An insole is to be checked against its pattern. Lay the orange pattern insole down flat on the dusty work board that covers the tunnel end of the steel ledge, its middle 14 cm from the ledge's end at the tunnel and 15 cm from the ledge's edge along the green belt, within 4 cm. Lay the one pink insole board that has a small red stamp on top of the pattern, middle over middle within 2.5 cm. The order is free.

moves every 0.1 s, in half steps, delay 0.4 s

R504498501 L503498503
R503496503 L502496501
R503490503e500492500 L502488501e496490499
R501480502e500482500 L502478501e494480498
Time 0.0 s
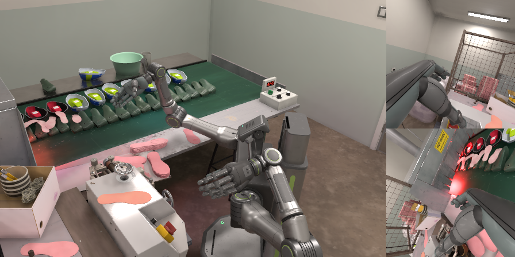C531 R420696640479521405415544529114t518487647i525624648m505625649r485625645l467623622e484753697 L517698484410543503524544587114t518513647i525376648m505376649r485375645l467377622e594733437

R501468502e500470500 L503468503e496466499
R502456501e498458499 L503456503e496456499
R504444501e501448498 L503446503e500446500
R504434501e501438496 L503434503e509438505
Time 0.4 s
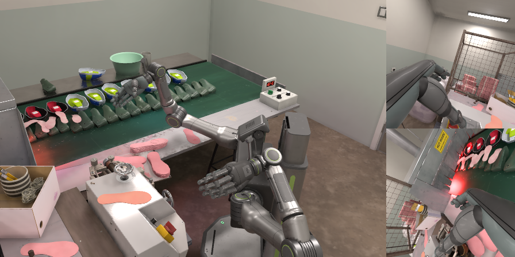C531 R420696640479521405415544529114t518487647i525624648m505625649r485625645l467623622e484752697 L517697484410543503524544587114t518513647i525376648m505376649r485375645l467377622e594733438

R503426503e501430496 L502426501e514434508
R503430503e501434496 L503430503e511436507
R503432503e501436498 L503432503e507436504
R502436501e499440498 L503436503e500438500
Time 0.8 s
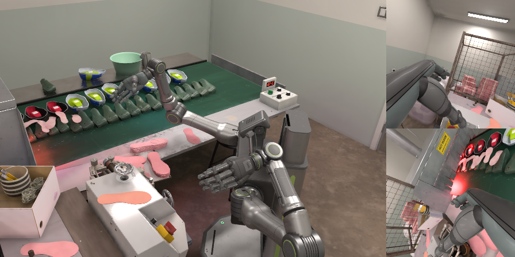C531 R420689640479521405415544529114t518487647i525624648m505625649r485625645l467623622e484747697 L517691484410543503524544587114t518513647i525376648m505376649r485375645l467377622e594727438

R502436501e499440498 L501436502e496438499
R502436501e499440498 L502436501e496438499
R501440502e500444500 L502440501e496440499
R503442503e500446500 L504442501e496442499
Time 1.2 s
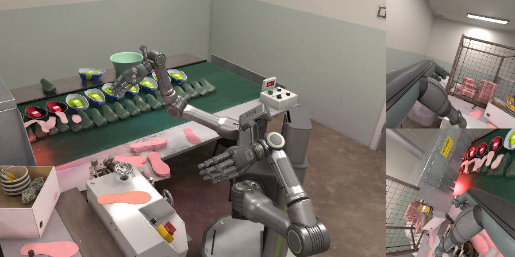C531 R420679640479522405415544529114t518487647i525624648m505625649r485625645l467623622e484736697 L517680484410543503524544587114t518513647i525376648m505376649r485375645l467377622e597718439

R503444503e499448502 L503444503e494444498
R503442503e500444500 L503440503e498442499
R503442503e500444500 L503440503e496440499
R501438502e500442500 L503438503e498438499
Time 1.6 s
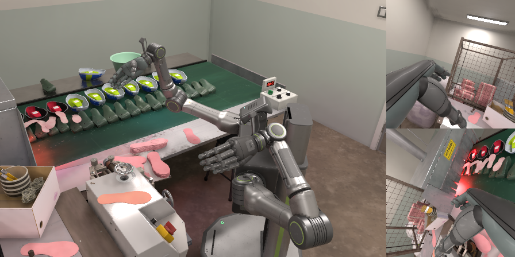C531 R420669640479522405415544529114t518487647i525624648m505625649r485625645l467623622e484727697 L517671484410543503524544587114t518513647i525376648m505376649r485375645l467377622e597708439

R503436503e500440500 L503436503e496438499
R504436501e500440500 L503436503e496436499
R504436501e498440499 L502436501e494436498
R504438501e499442498 L504436501e496438499
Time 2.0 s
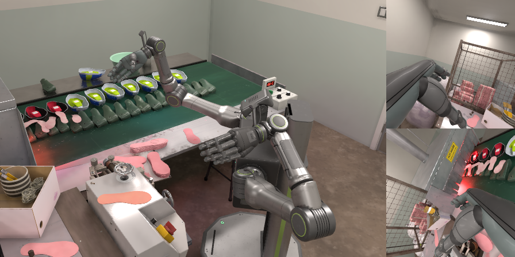C531 R420661640479522405415544529114t518487647i525624648m505625649r485625645l467623622e484718697 L517662484410543503524544587114t518513647i525376648m505376649r485375645l467377622e597699439

R501440502e498442499 L502438501e494440498
R501440502e500444500 L503440503e494440498
R503438503e500440500 L503438503e496438499
R503436503e500438500 L503436503e498436499
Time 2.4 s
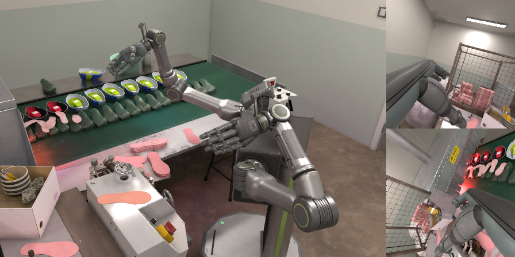C531 R420651640479521405415544529114t518487647i525624648m505625649r485625645l467623622e484708697 L517652484410543503524544587114t518513647i525376648m505376649r485375645l467377622e597690439

R504436501e500440500 L503436503e496436499
R504436501e498440499 L503436503e494436498
R504440501e498444499 L503440503e487438494
R503446503e498450501 L502446501e476442489
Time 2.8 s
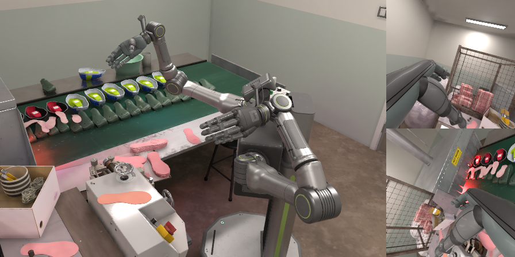C531 R420642640479522405415544529114t518487647i525624648m505625649r485625645l467623622e484699697 L517643484410543503524544587114t518513647i525376648m505376649r485375645l467377622e597681439

R503456503e499460502 L502456501e478452490
R503468503e499472502 L501468502e483466493
Le492480498
hold
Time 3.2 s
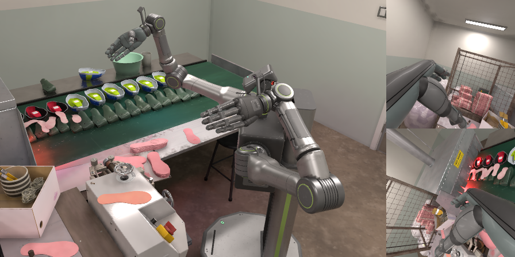C531 R420633640479521405415544529114t518487647i525624648m505625649r485625645l467623622e484690697 L517634484410543503524544587114t518513647i525376648m505376649r485375645l467377622e597671439

hold
hold
hold
Li499500500m500506500r500501500
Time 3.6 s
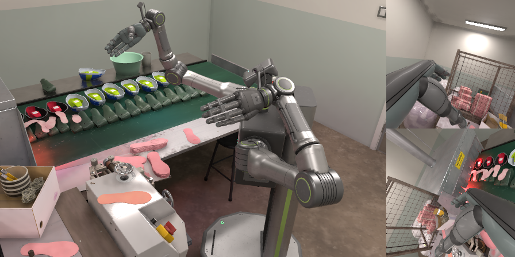C531 R420628640479522405415544529114t518487647i525624648m505625649r485625645l467623622e484684697 L517629484410543503524544587114t518513647i525376648m505376649r485375645l467377622e594665437

Li497500500m500534495r500521501l500507503
Li495500500m501563470r501556487l503537507
Li494500500m502561449r503574452l508570486
Lm503536447r503552439l508568453
Lm502512468r502521450l504537446
Ll501508466
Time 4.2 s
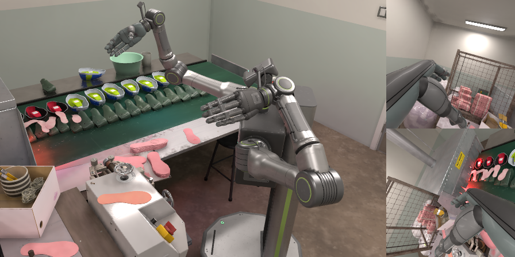C531 R420628640479522405415544529114t518487647i525624648m505625649r485625645l467623622e484684697 L517629484410543503524544587114t518513647i524376648m505386649r485380645l467379623e594665437

Lm500501497l501499489
Lr500500497l501500498
Ri499500500m500494500r500499500 Lm500500499l501500498
Ri497500500m500466495r500479501l500494503 Ll501500498
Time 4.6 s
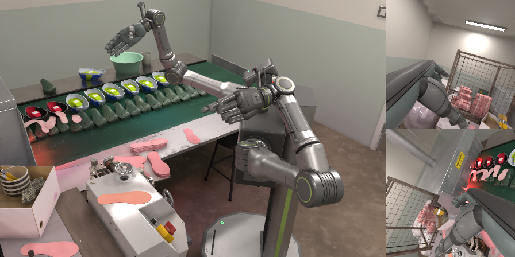C531 R420628640479521405415544529114t518487647i525624648m505625649r485625645l467623622e484684697 L517629484410543503524544587083t518513647i518376648m507447592r488452587l474456585e594665438

Ri494500500m501437470r501444487l503463507 Ll500500498
Ri494500499m502439449r503426452l508430486 Ll500500498
Rm503464447r503448439l508432453
Rm502488468r502479450l504463445 Ll500499499
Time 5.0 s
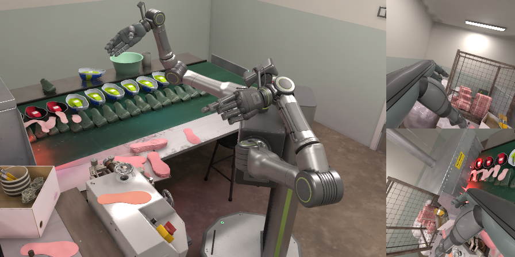C531 R420628640479522405415544529114t518487647i525624648m505621649r485624645l467623622e484684697 L517629484410543503524544587083t518513647i518376648m507448589r488452579l475454574e594665437

Rl501493462 Ll500499499
Rm500499497l501501489
R503500503t500501500i499500500r500500497l501500496 L501498502t500499500i500507501
R515522514503494503500t500504501i500497500m500500499 L485504508512502495500t500495501i500510501
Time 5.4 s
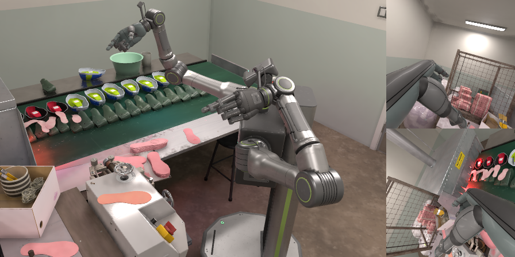C531 R420628640479522405415544529081t518487647i518620649m507554595r488548593l474546596e484684697 L517629484410543503524544587083t518513647i518376648m507448589r488452579l475454572e594665437

R527552530508490508500t500508501i500493500 L462514517525504490500t500492501i500512501
R543586547513482512500t500510501i500491500 L437526524540504484500t500490501i500510501
R554610559517478513500t500511500i500490499 L419536531551504479500t500490500i500510500
R564626561519474514500t500511500i500490500 L408544533559502475500t500489500i500511499
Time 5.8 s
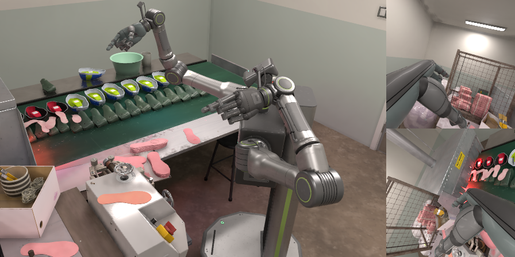C531 R420628640479522405415544529079t518488647i518618650m507552589r488547580l475546573e484684697 L517629484410543503524544587080t518512647i518380648m507448589r488452579l474454571e594665437

R570632561521474514500t500511500i500490496 L404550534563502474500t500489500i500511493
R575634560521474514500t500510499i500490491 L404554534565500474500t500490499
R577636561521474514500t500510493i500493490 L403556535566498472500t500490493i500505491
R579636561521474514500t500511486i500496492 L404556538566496472500t500491492i499501499
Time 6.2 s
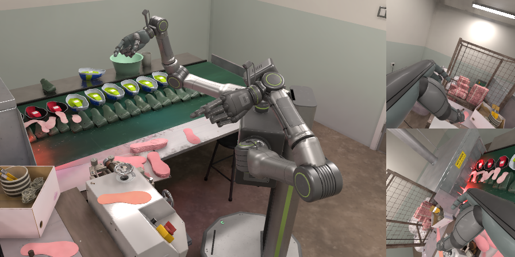C531 R426641647485527405410537524061t518500648i518607649m507552589r488547579l475546572e486694706 L508634488414548515529523593061t518500648i518394649m507448589r488452579l474454571e593660439

R579636561521474514500t500508490i500498498l500500499 L406558540566494472500t500491500i500510496m500500498r500500498l501500498
R579634559521474514500t500508501i501491495m500500498r500501498l500501498 L406560540566494472500t500504504i500501498m500499500r500499500l501500500
R580634557521474514500t499499500i500498496m500501500r500501500l500500499 L406560540566494472500t500501498m500500501r500500501
R580634557522474512500t500502496i500500501m500501500 L408562539567494475500t500497495i500498501m500500501r500500501l500500501
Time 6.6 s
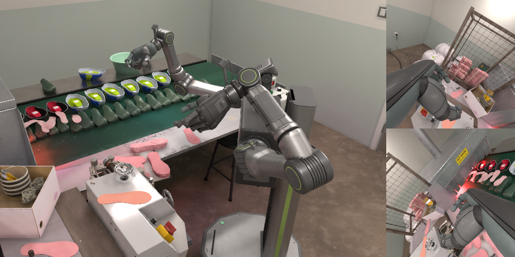C531 R437662656494536407405528517041t518514645i518594640m507552589r488547579l475546572e494711721 L492642494421552533530486594041t518486645i518405640m507448588r488452579l474454571e586653441

R582634556522476512500t500508492i500497503m500500498r500500498l501500499 L410562540567492475500t500486493i501508499m500500497r500500497l500500497
R582634556522476512500t500499496i500502499m500499500r500500501l500500501 L412564542567492475500t499499495i500499500m500500499r500500499l500500499
R585634554522478512500t500500502i500497498m500499500r500500499l501500500 L414564541567490475500t500499500i500502499
R585634554522478512500t500503502i501494496m500500498r500500498l500501498 L418566542567490475500t500497500i500505498m500500497r500499498l500499498
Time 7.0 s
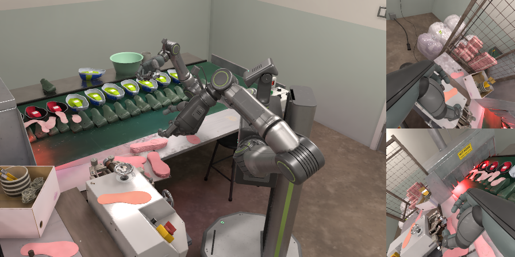C531 R449683665503546411402519507032t518521639i518589635m507552588r488548578l474547570e509725736 L478652501427549548522450584039t519485644i518407638m507448589r488452579l475454571e579647444

R585632553522478512500t500498500i500502500m500500501r500500501l501500500 L420566540567490477500t500503499i500497500m500500501r500500501l500500501
R585632553522478512500t500497497i500504499r500500501l500500501 L425566539567488477500t500504497
R586632551522478510500 L429566539567488477500
R586632551522478510500 L434566538567486477500r500500501
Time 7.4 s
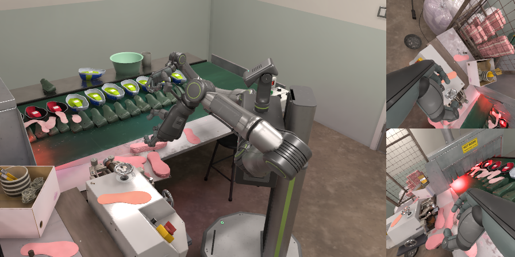C531 R462705674509557418401512497030t518522635i518589636m507552587r488548578l475546571e528735749 L464661508431539561510422562032t518479639i518410638m507448587r488452577l475454570e570644445

R588630549522480510500t500499500 L438566535566486479500
R588630549522480510500 L443566532565482481500
R590630550522480510500 L448564529565480481500
R589626547522480510500 L458560526563478482500
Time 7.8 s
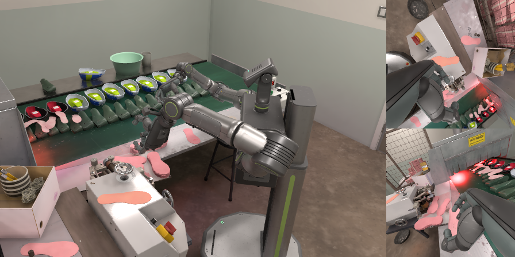C531 R474726682514566427401506487033t518521633i519591634m507552588r488548578l475547571e551740758 L452671515431525568496405531036t518482637i518407638m507448588r488452578l474454571e562643446

R587624547520482510500 L465554521559478483500
R580612543518484509500 L472548517552478485500
R571602536516486509500 L480542513543480487500
R555586528513488506500 L487534509536480489500
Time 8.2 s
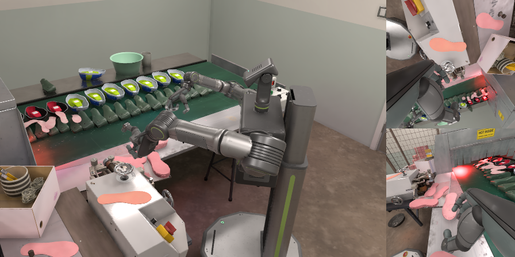C531 R488747690517575436403502477033t518520633i519591634m507552588r488548578l475547571e573739763 L442680520427508568484401495037t518482637i518407638m507448588r488452578l474454571e554644446

R538572519509492505500 L493526504528484489500
R524550511 L498516501519488493500
R513528506504498501500
L502502499
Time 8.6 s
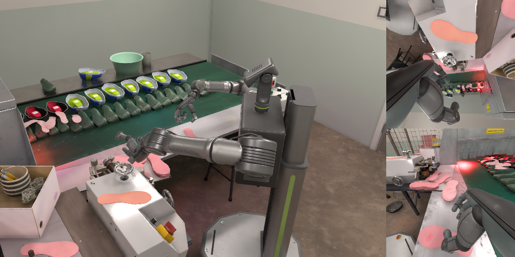C531 R499765697518582445405500469033t518520633i519591634m507552588r488548578l475547571e591735765 L437687523420497559479408467037t518482637i518407638m507448588r488452578l474454571e549645446

hold
hold
hold
hold
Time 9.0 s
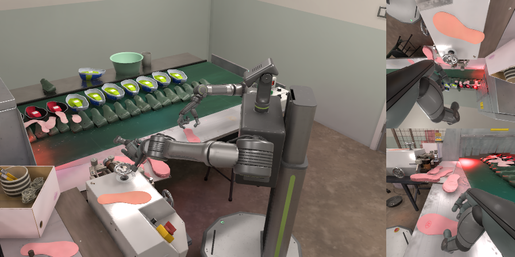C531 R503773699518584448406500466033t518520633i519591634m507552588r488548578l475547571e597738764 L436690523416494554478413456037t518482637i518407638m507448588r488452578l474454571e547647445

hold
R502496499
hold
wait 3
R502498499
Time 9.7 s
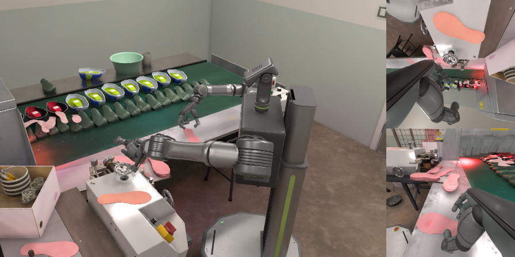C531 R503773699518584449406500466033t518520633i519591634m507552588r488548578l475547571e597738764 L436690523416494554478413456037t518482637i518407638m507448588r488452578l474454571e547646445

L502494499502498501500
L501490498506496500500
L497482497513494499500
L493474494519490499500
L489466493525486501500
L488460490529482500500
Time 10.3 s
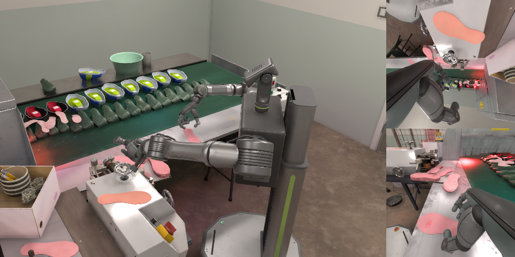C531 R503773699518584449406500466033t518520633i519591634m507552588r488548578l475547571e597737764 L436690523416494553478413456037t518482637i518407638m507448588r488452578l474454571e547647445

L487454488534478497500
L484450483541474495500
L483446479547472494500
L480444474552470492500
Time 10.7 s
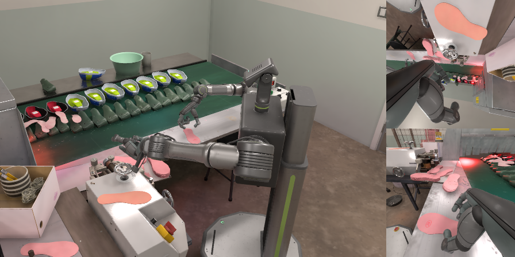C531 R503773699518584449406500466033t518520633i519591634m507552588r488548578l475547571e597737764 L434686522413490548480418446037t518482637i518407638m507448588r488452578l474454571e547648444

L482444468557468491500
L481446464561466488500
L482452460565464483500
L484460454568464479500
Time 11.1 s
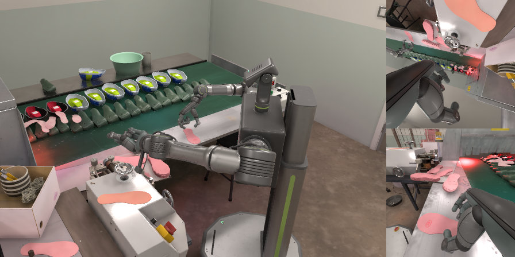C531 R503773699519584449406500466033t518520633i519591634m507552588r488548578l475547571e597737764 L430678520407484532487432428037t518482637i518407638m507448588r488452578l474454571e548651442

L486468453571464476500e493552473
L491480452572464472500e488560470
L494492455574466466500e485562473
L497504458573466462500e484562475
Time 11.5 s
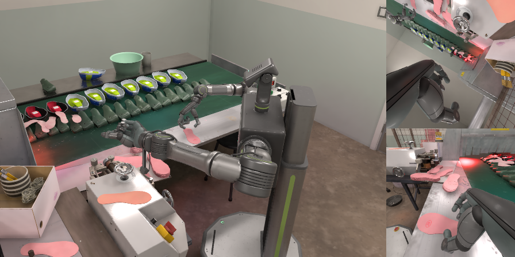C531 R503773699519584449406500466033t518520633i519591634m507552588r488548578l475547571e597737764 L427670513402485509498460409037t518482637i518407638m507448588r488452578l474454571e548657438

L501518465574468458500e479562478
L507530473570470455500e474562480
L512542480568474450500e470564481
L514556487562476449500e467568485
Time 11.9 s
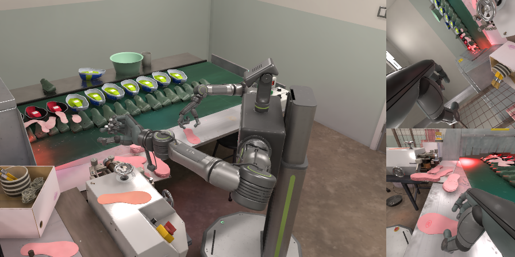C531 R503773699518584449406500466033t518520633i519591634m507552588r488548578l475547571e597737764 L424668505401501487513496401037t518482637i518407638m507448588r488452578l474454571e547664435

L515570490552478446500e458576486
L515586490540482445500e447584489
L511598489523490446500
L509606490508498450500
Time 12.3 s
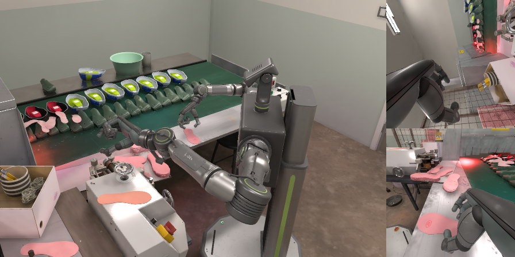C531 R503773699518584449406500466033t518520633i519591634m507552588r488548578l475547571e597738764 L425674501408532478531528409037t518482637i518407638m507448588r488452578l474454571e544673431

L508608494496508453500
L508606500491514458500
L511602505488520461500
L517596513487526463500
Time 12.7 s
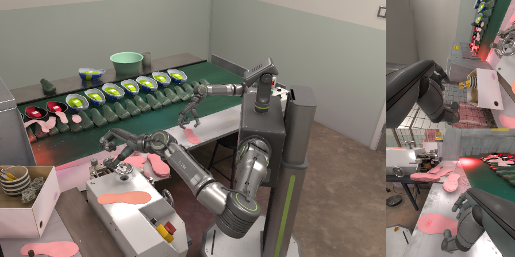C531 R503773699518584449406500466033t518520633i519591634m507552588r488548578l475547571e597737764 L427689499423561480548534420037t518482637i518407638m507448588r488452578l474454571e538684429

L522590518487530465500
L524582525488534468500
R502498501 L526576528489536472500
L527566530490536475500
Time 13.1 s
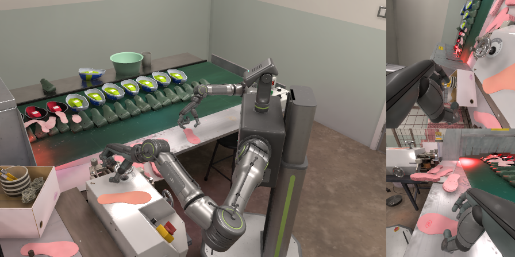C531 R503773699518584449406500466033t518520633i519591634m507552588r488548578l475547571e597737764 L428706499437576482549520415037t518482637i518407638m507448588r488452578l474454571e529699430

L529558531494536478500
L527550528495534480500
L526542528496534484500
L524536525497530487500
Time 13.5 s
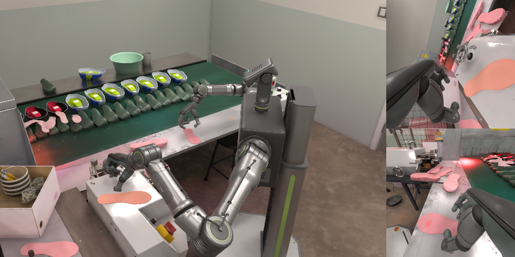C531 R503773699518584449406500466033t518520633i519591634m507552588r488548578l475547571e597737764 L432719503448584487535507407037t518482637i518407638m507448588r488452578l474454571e521711433

L523528523497528489500
L520522518498522491500
L515516513498518493500
L512510510499512496500
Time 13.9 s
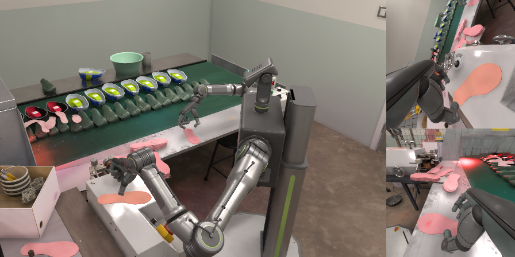C531 R503773699518584449406500466033t518520633i519591634m507552588r488548578l475547571e597737764 L436728508455589494517502402037t518482637i518407638m507448588r488452578l474454571e515720436

hold
L505502504
hold
hold
